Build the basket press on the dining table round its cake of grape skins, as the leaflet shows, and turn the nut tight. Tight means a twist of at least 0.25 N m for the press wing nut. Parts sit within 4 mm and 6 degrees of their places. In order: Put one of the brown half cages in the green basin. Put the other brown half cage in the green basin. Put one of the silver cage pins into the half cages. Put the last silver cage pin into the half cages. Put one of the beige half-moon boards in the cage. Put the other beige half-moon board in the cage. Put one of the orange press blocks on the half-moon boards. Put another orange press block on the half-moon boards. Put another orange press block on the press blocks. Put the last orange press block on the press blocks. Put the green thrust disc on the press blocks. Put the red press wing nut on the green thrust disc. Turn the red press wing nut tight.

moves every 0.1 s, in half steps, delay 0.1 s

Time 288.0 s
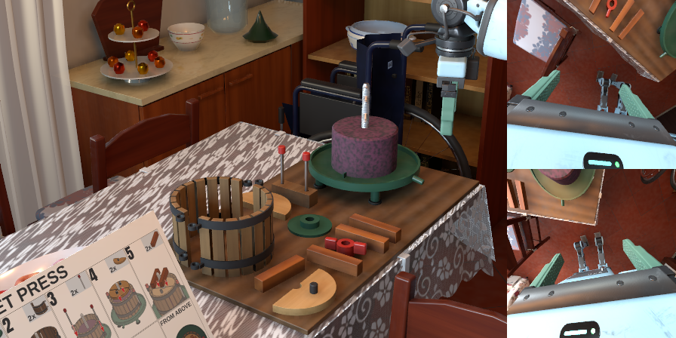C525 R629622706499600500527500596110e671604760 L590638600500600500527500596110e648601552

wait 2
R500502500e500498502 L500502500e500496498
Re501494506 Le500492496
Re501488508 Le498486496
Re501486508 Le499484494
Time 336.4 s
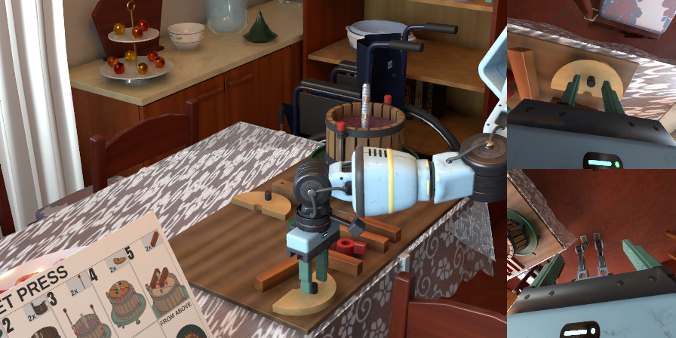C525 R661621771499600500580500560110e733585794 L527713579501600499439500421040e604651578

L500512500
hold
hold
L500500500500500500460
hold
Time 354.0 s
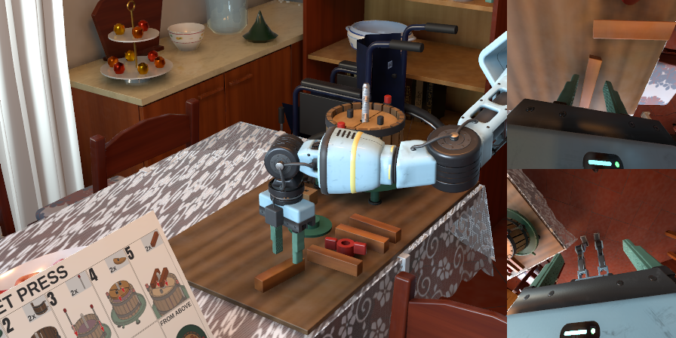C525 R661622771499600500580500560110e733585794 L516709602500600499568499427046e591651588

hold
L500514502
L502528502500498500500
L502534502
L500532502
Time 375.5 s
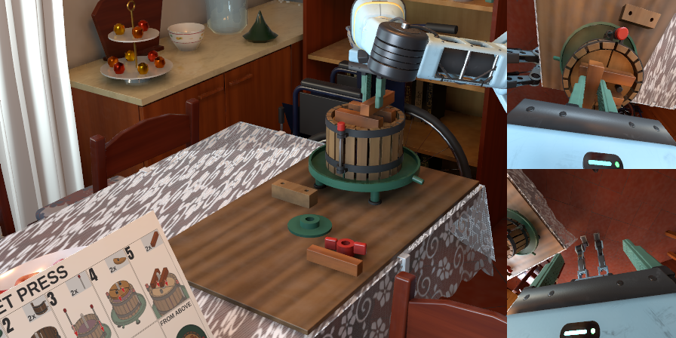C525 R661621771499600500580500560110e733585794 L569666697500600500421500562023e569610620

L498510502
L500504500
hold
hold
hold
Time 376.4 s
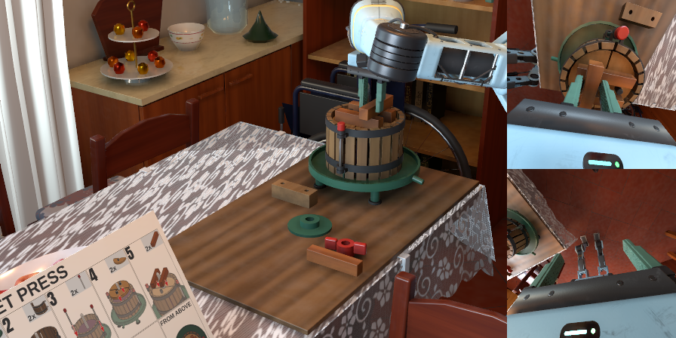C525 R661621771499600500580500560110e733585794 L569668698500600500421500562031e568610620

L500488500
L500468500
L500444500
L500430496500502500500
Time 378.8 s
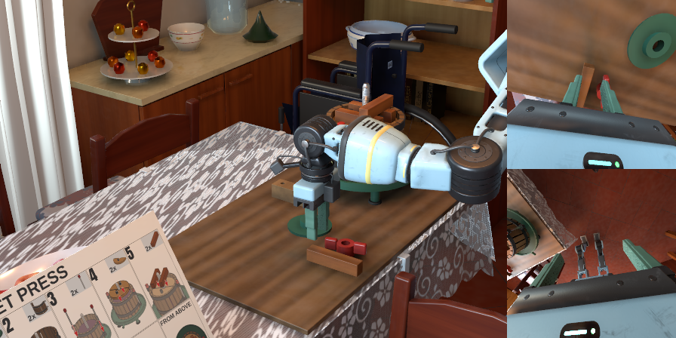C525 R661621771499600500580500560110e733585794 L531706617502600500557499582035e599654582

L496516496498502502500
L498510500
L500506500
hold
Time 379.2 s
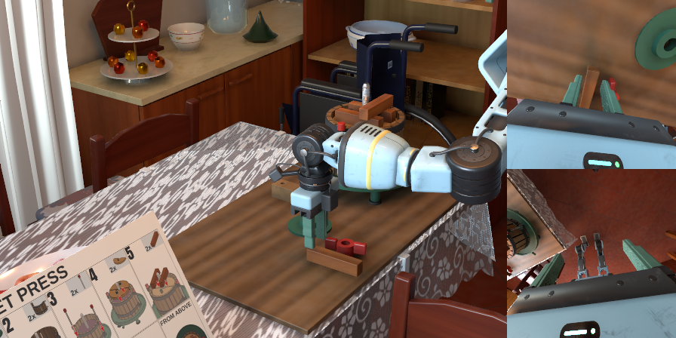C525 R661621771499600500580500560110e733585794 L531709616501600499559500581035e599654582

hold
hold
L500514502502500500500
L500528504e500500500
L500534502
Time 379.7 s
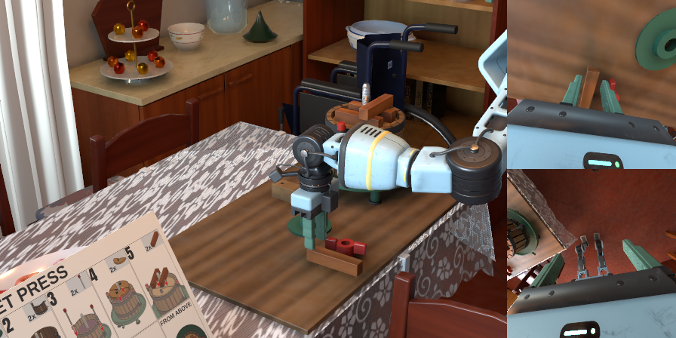C525 R661621771499600500580500560110e733585794 L531711616501600500558500581035e600655582

L498530500500500502500
L500518500
L500506500
hold
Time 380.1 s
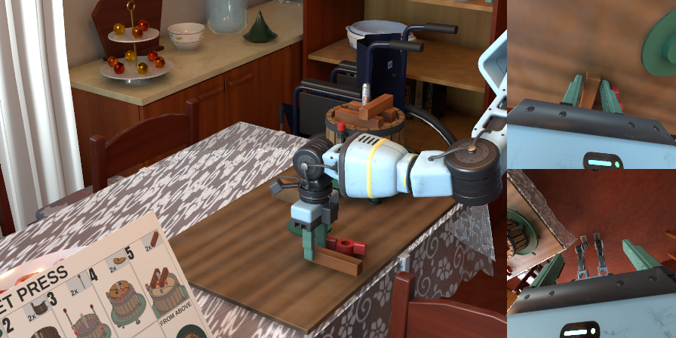C525 R661621771499600500580500560110e733585794 L530717616500600500558500581035e600655582

L500500500500500500478
hold
hold
hold
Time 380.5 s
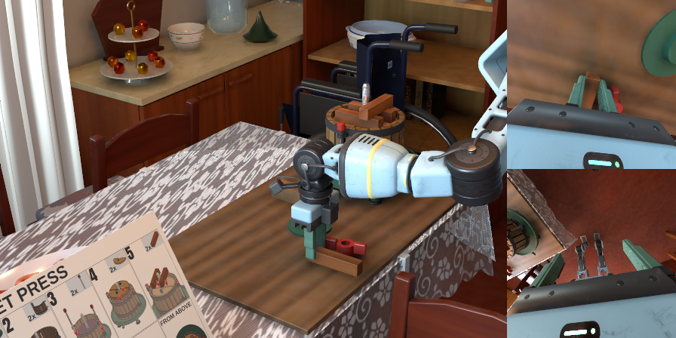C525 R661621771499600500580500560110e733585794 L530717616500600500558500581023e600655582

hold
hold
L500476500
L500448504500498500500
L504426519500490500500
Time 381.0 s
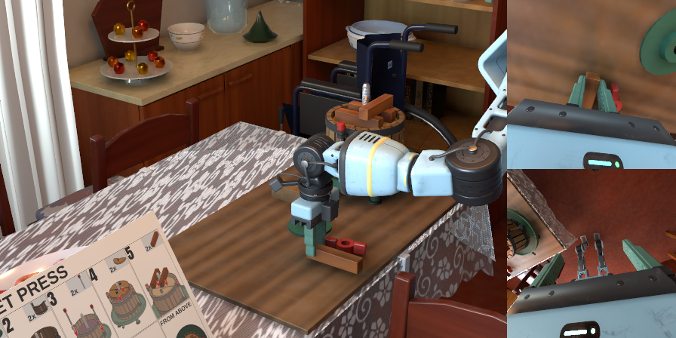C525 R661622771499600500580500560110e733585794 L530713616500600500558500581023e600655582

L508414537500482498500
L515412566500468498500
L518414591500456500500
L520416603498450500500e455464523
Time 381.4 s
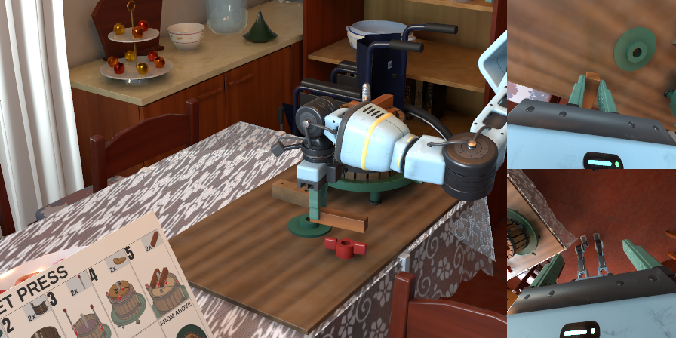C525 R661621771499600500580500560110e733585794 L533696627500600500542500591023e597653583

L522414605500448498500
L522416603500448498500
L522416603500448500500
L522416605500448500500
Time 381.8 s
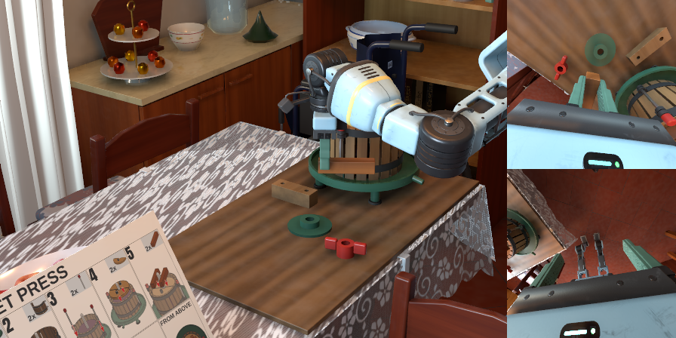C525 R661621771499600500580500560110e733585794 L538678649500600500505500600023e587644590

L522416603502450498500
L522416603502450498500
L520416603500448500500
L521420601500448500500
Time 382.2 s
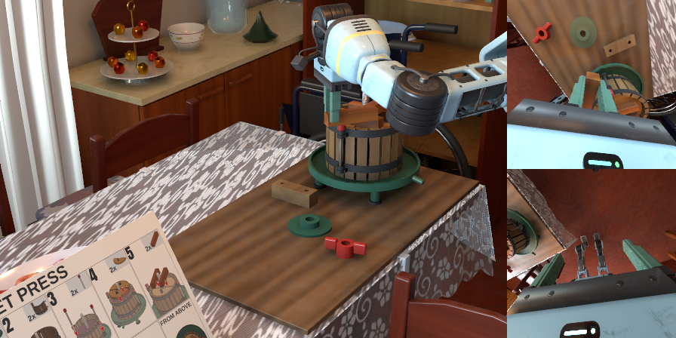C525 R661621771499600500580500560110e733585794 L544660671500600500468500595023e575629601

L521432597502452500500
L521456595502452500500e480436570
L520486589502456500500
L515516578502462498500
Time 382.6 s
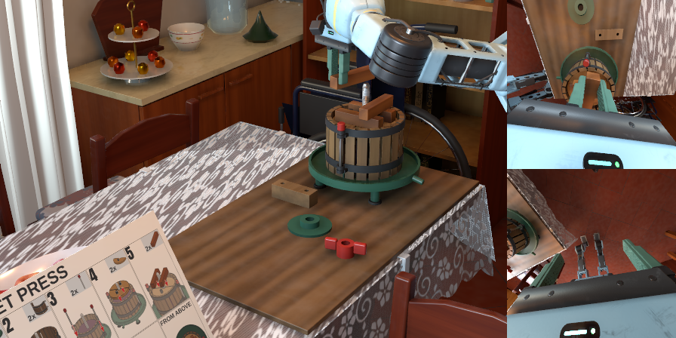C525 R661622771499600500580500560110e733585794 L549648691500600500437500577023e570611617

L513534566502468500500
L509552543500478500500
L503558523500488500500
L501546508502494500500
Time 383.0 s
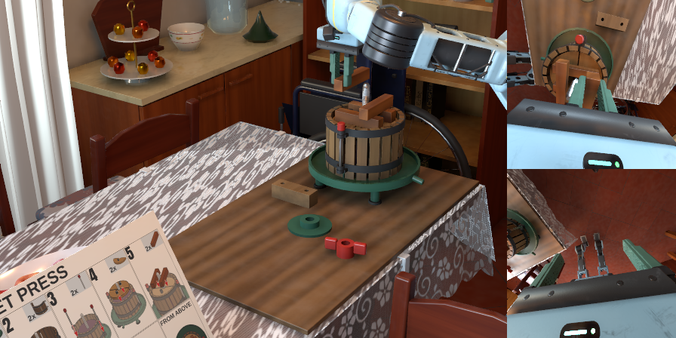C525 R661622772499600500580500560110e733585794 L551656704500600499422501563023e567606628

L500530502
L500516500
L500510500
hold
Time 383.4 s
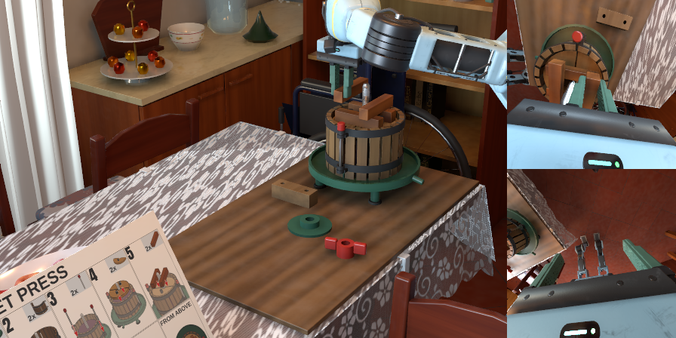C525 R661621771499600500580500560110e733585794 L552662704500600500421500561023e567607628

L500502500
hold
hold
L507510495
L511522491
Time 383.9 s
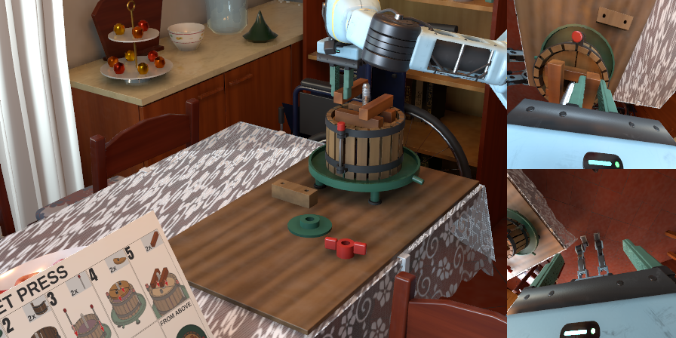C525 R661621771499600500580500560110e733585794 L552663704500600500421500562023e567608628

L511526493
L507522495
L504516496
L502510500
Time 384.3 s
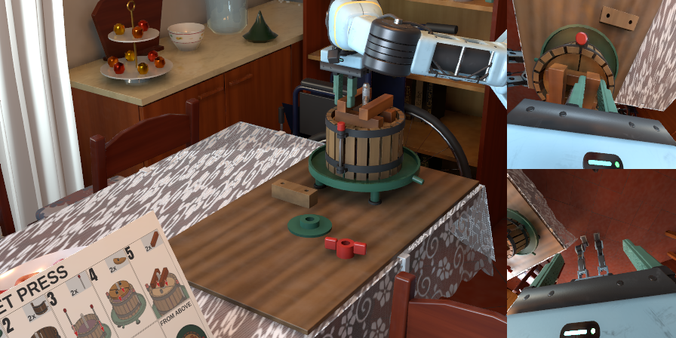C525 R661622771499600500580500560110e733585794 L554668703500600500421500562023e567610626

L500506500
L500502500
hold
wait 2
L500500500500500500510
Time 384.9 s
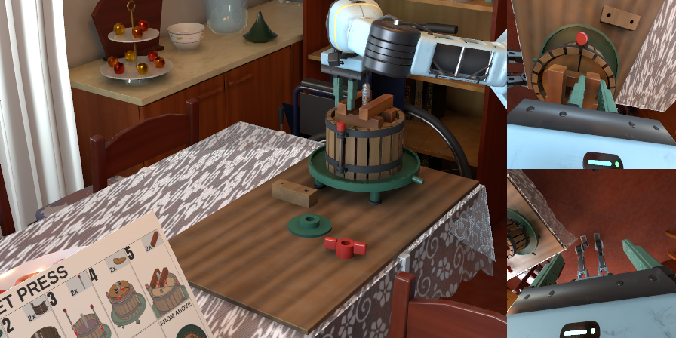C525 R661621771499600500580500560110e733585794 L554669703500600500421500562023e567610626

L500500500500500500508
hold
hold
L500496500
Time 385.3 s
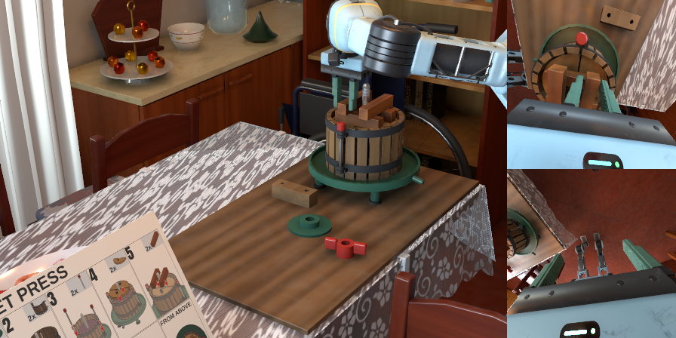C525 R661621771499600500580500560110e733585794 L554669703500600500421500562031e567610626

L500478500e500500500
L498462496500500500535e503496494
L490464479e504504482
L481478458
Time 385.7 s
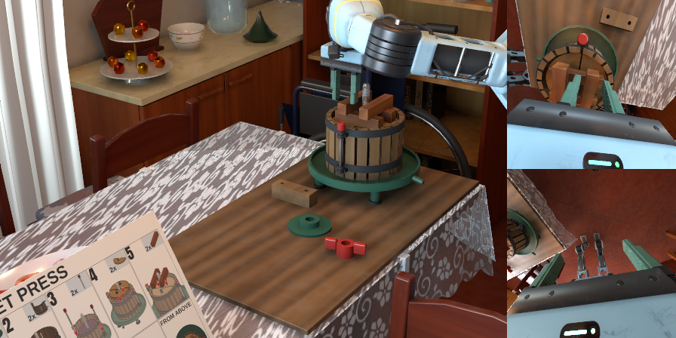C525 R661622771499600500580500560110e733585794 L553663702500600500421500562046e567610626

L469506434
L461532415
L458556409
L460572409
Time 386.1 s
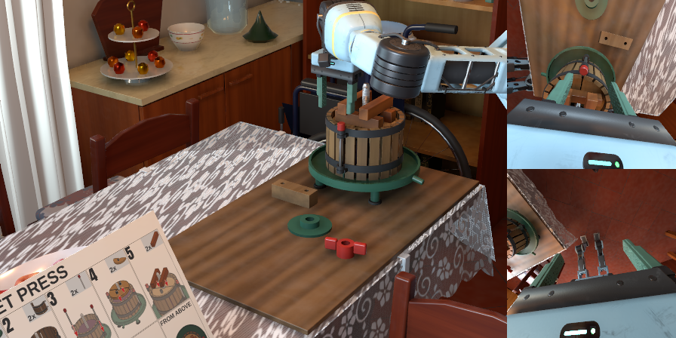C525 R661622771499600500580500560110e733585794 L546666687500600501421500561066e569616615

L461584415
L465590421
L465596421
L464594423
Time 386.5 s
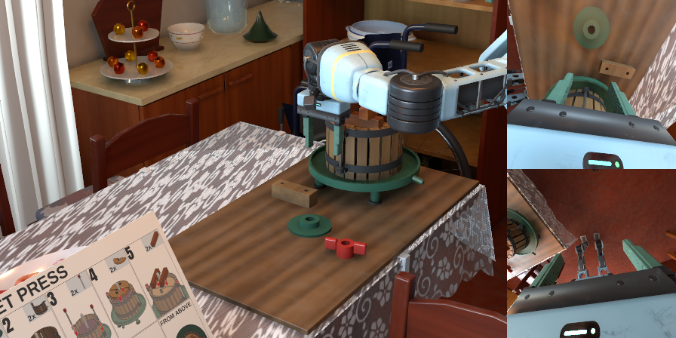C525 R661622771499600500580500560110e733585794 L538684669500600501421500562066e575629603

L468594428
L473588439
L481570456
L487552472
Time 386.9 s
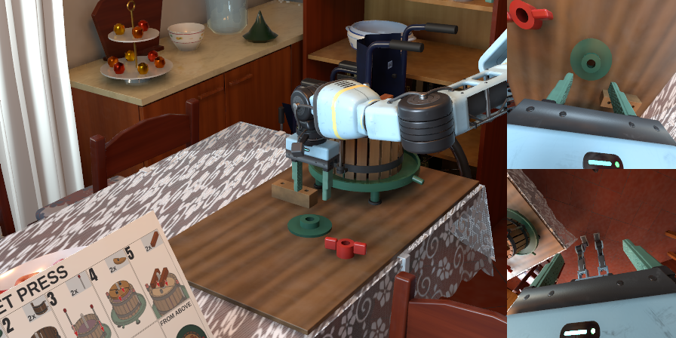C525 R661621771499600500580500560110e733585794 L531704655500600500421500561066e579636596

L494536485
L497522494
L498514500
L500508500
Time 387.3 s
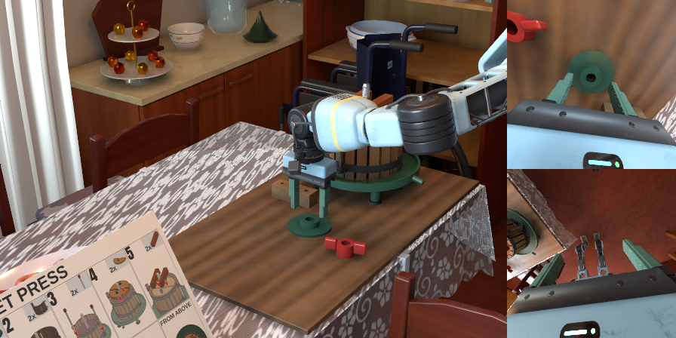C525 R661621771499600500580500560110e733585794 L529711652500600500421500561066e580637596

L500504500
hold
hold
hold
L502514500
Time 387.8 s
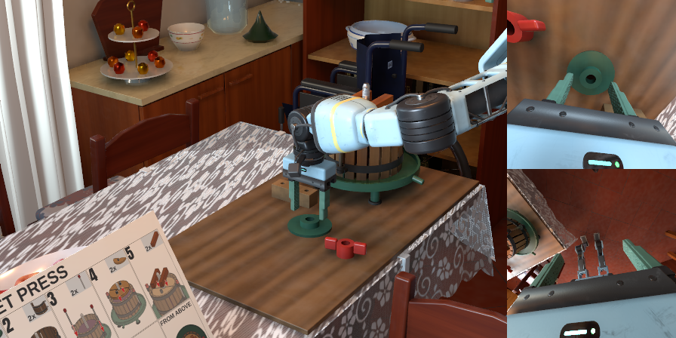C525 R661621771499600500580500560110e733585794 L529712652500600500421500561066e579637596

L502528500498500498500
L502532500
L500528500
L500516500
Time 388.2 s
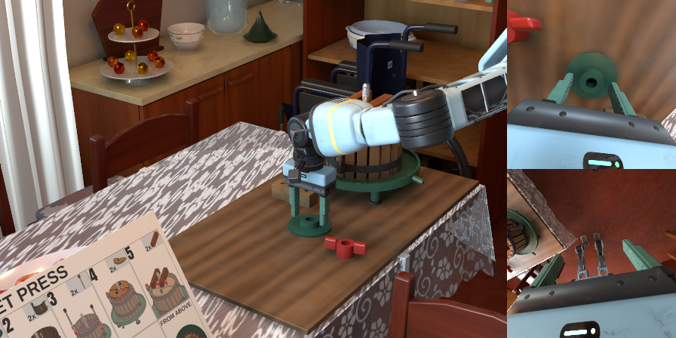C525 R661621771499600500580500560110e733585794 L530716652501600500421501561066e578635598

L500506500
hold
L500500500500500500467
hold
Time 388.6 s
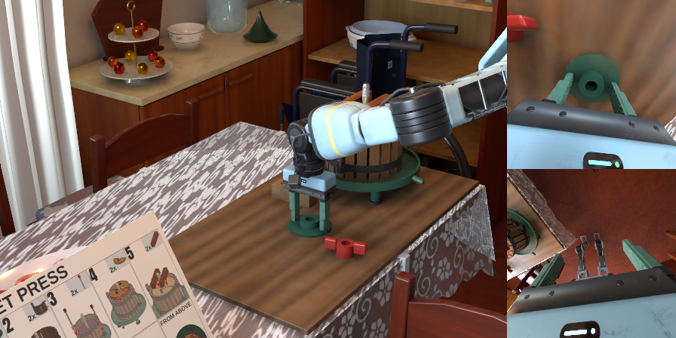C525 R661621771499600500580500560110e733585794 L530719652501600500421501561066e577634599

hold
hold
L500500500
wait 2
L502478500
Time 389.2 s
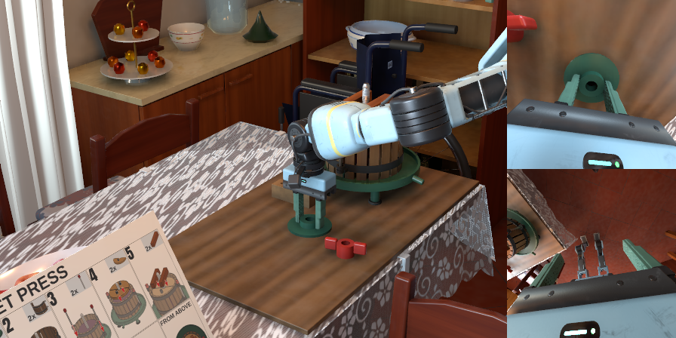C525 R661621771499600500580500560110e733585794 L530719652501600500421501561043e577634599

L504452504500502500500
L510418519502506500500e512506483
L520394533500508500500
L528384539500510500500
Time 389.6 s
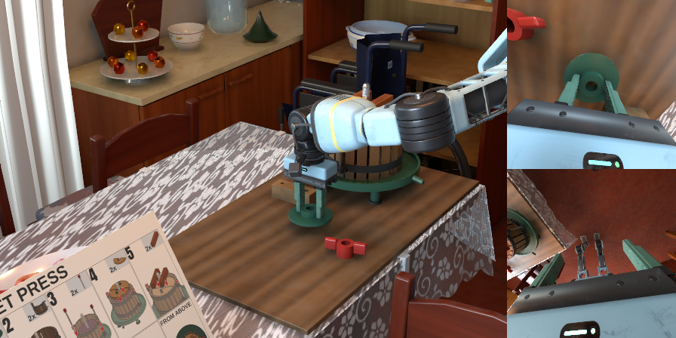C525 R661622771499600500580500560110e733585794 L531709653501600500422501563043e579636596

L527380545500512500500
L529382546500512500500
L529380548500512500500
L534384552500514500500
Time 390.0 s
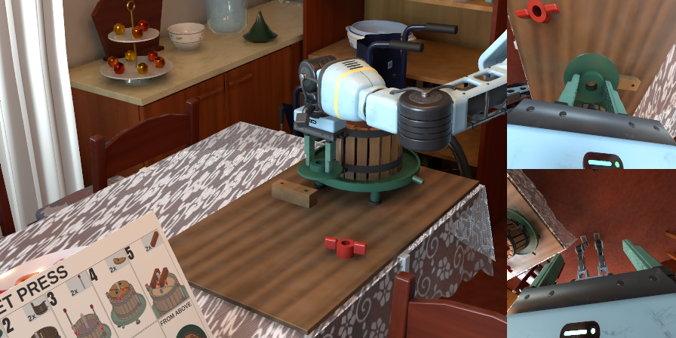C525 R661621771499600500580500560110e733585794 L537685662501600500427501569043e579634597

L539392561500518500500
L548406574500520500500
L555420585500522500500
L560430593500526500500e475432560
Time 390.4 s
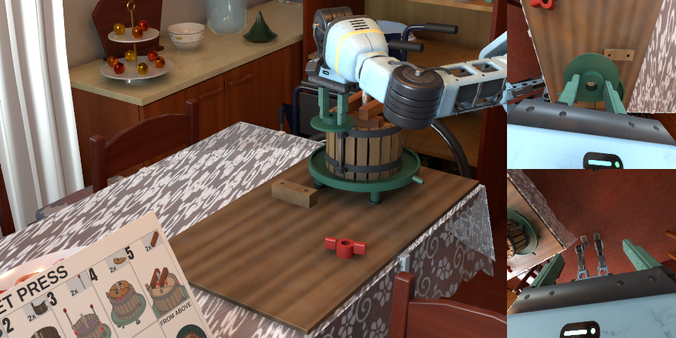C525 R661621771499600500580500560110e733585794 L545663675500600500437500577043e573624605

L562438596502528500500e478432570
L562456596502526500500e482438572
L558470593502524500500e486446571
L548486576500520500500
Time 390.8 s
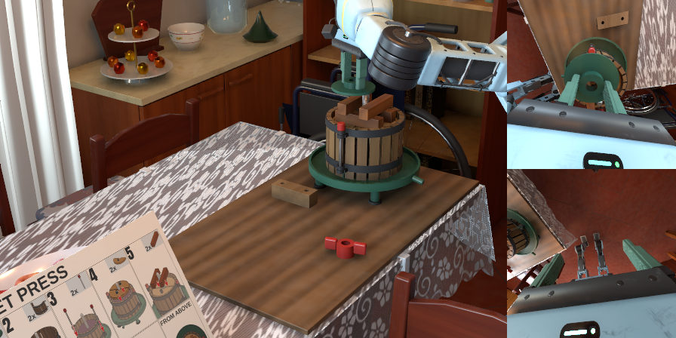C525 R661621771499600500580500560110e733585794 L559650694500600500452500588043e569610619

L532496552500514500500
L519504530502508500500
L509510513
L502510504
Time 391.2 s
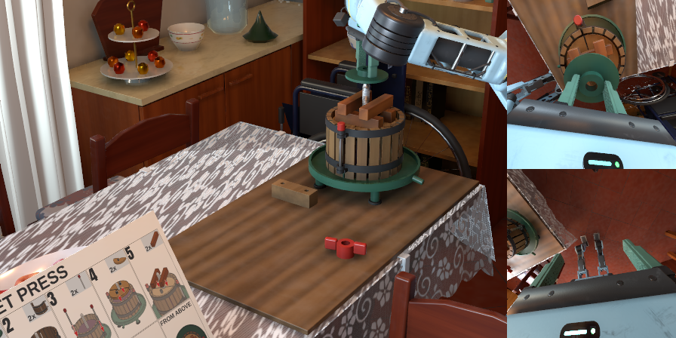C525 R661622772499600500580500560110e733585794 L567650706500600500463500593043e568604629

L500506500
L500502500
hold
hold
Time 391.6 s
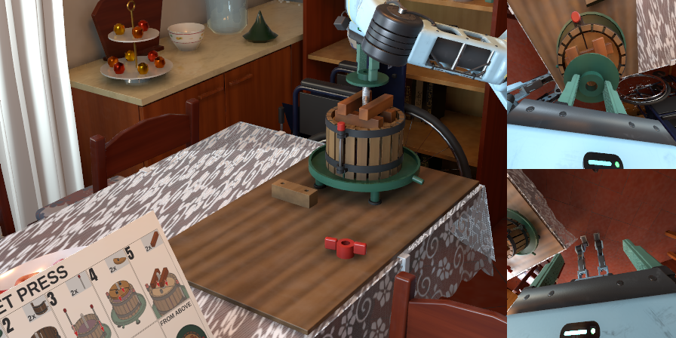C525 R661622771499600500580500560110e733585794 L567652707500600500463500593043e567604630

hold
L498504502498502498500
L496512502498502496500
L498518502
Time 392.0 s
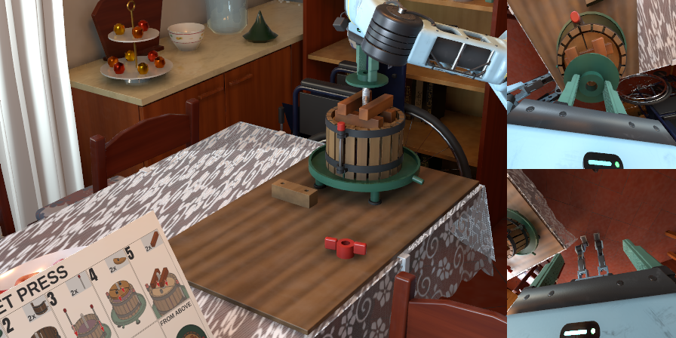C525 R661621771499600500580500560110e733585794 L567653707501600500464501593043e567604630

L500522500
L500530500
L500536500
L502532500
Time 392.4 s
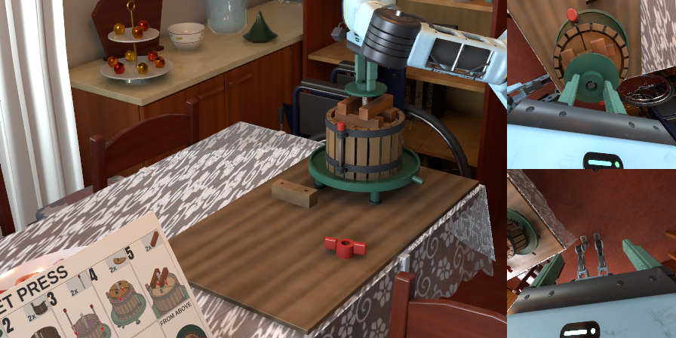C525 R661621771499600500580500560110e733585794 L566659707502600500464501593043e567606630

L502524500
L502512498
hold
hold
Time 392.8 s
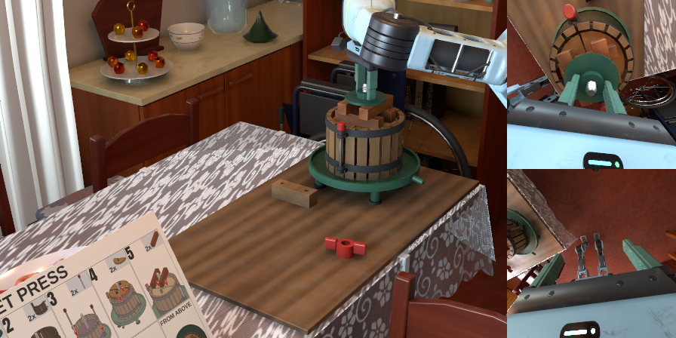C525 R661621771499600500580500560110e733585794 L567663707502600500464501593043e566608630

hold
L500502500500500500514
hold
hold
hold
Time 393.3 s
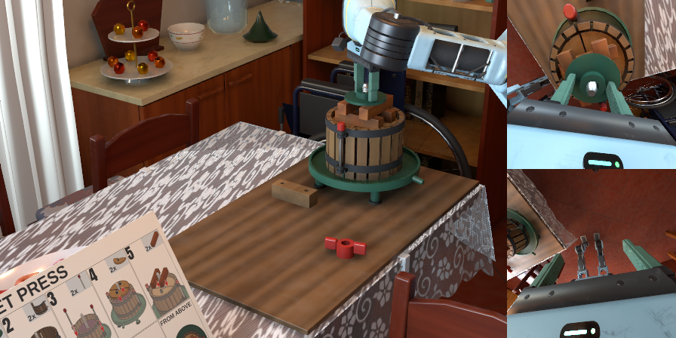C525 R661621771499600500580500560110e733585794 L567664707502600499464501593057e566608630

L500488500
L500464500
L499448494500502500500
L496446481500504500503
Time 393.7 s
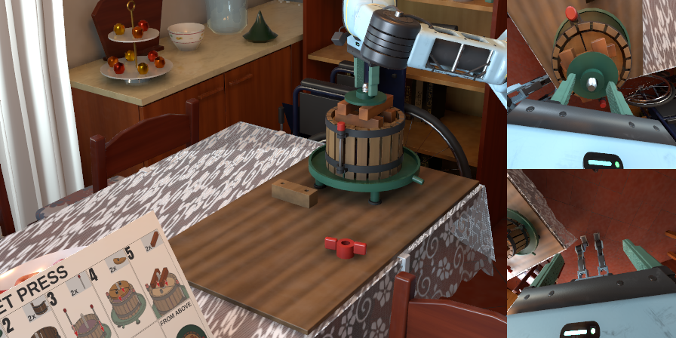C525 R661622771499600500580500560110e733585794 L567659707502600500464501593057e567606630

L491462455500510500500e506514462
L485486424500520500500e509540435
L479516401500526500500e516564417
L476542391500528500500
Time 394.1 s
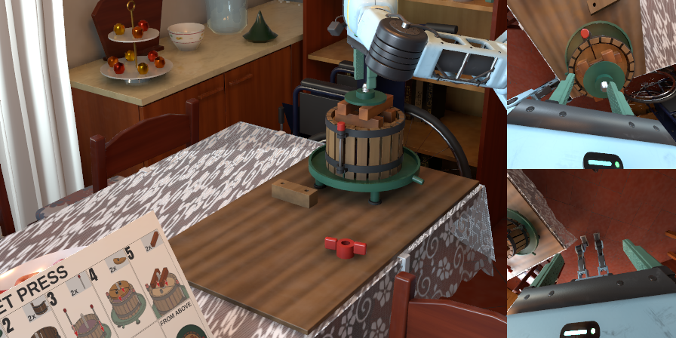C525 R661622772499600500580500560110e733585794 L564653695502600500474500597060e568609622

L476562391500526500500
L478572393500526500500
L480578395498528500500
L480580395498528500500
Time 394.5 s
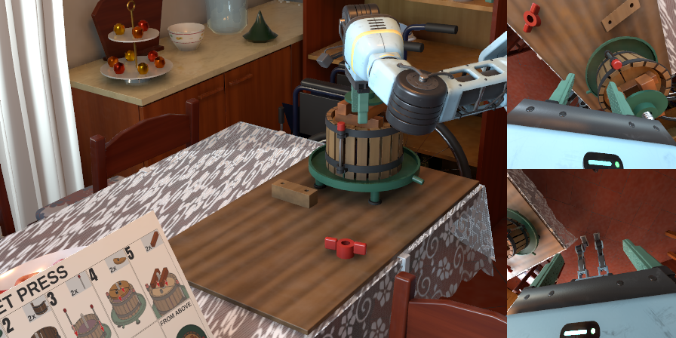C525 R661622771499600500580500560110e733585794 L558666672502600501494500600060e575628602

L478582397500526500500
L478582397500526500500
L480582397498526502500e574550448
L478582397498526502500e572522450
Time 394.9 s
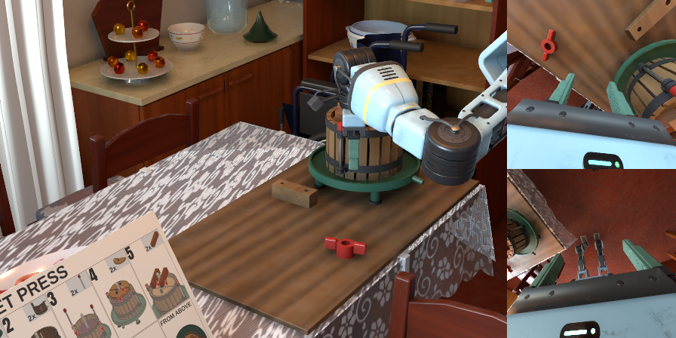C525 R661621771499600500580500560110e733585794 L553683650502600500514499599060e590647588

L477580399500526502500e567514457
L477578399500526502500
L482570413500522502500
L487554436500516500500
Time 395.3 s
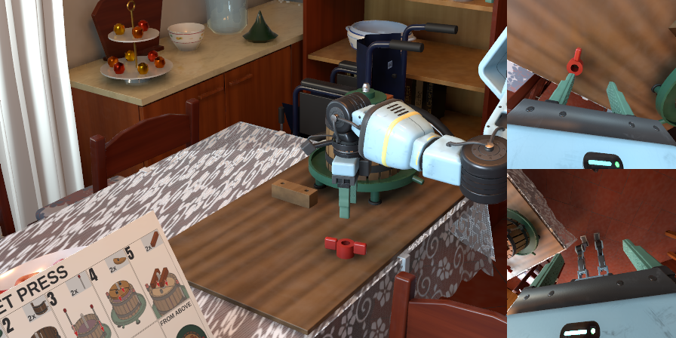C525 R661622771499600500580500560110e733586794 L548700628501600500532500595060e604652578

L492540461500510500500
L496528481
L499520494498502502500
L498512500
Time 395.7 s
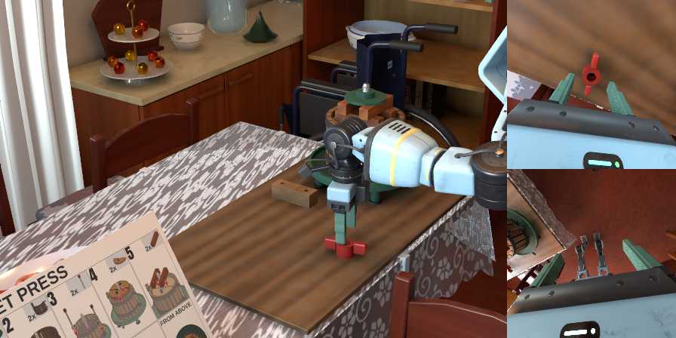C525 R661621771499600500580500560110e733585794 L547708621501600500538499592060e609654576

L500506502500500500500
L500502502
hold
hold
L500520502
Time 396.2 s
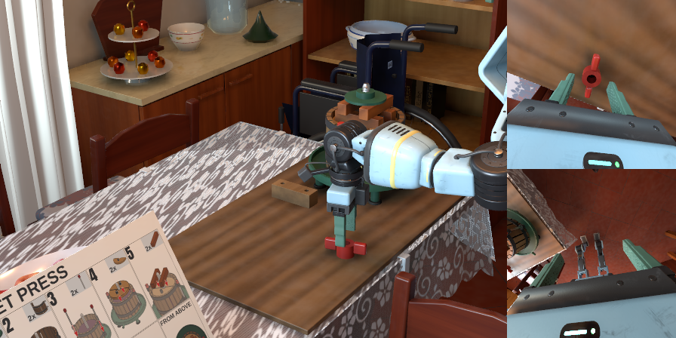C525 R661621771499600500580500560110e733585794 L547710621501600500538500592060e609654576

L500540502500498500500
L500546502
L498538500
L498522500
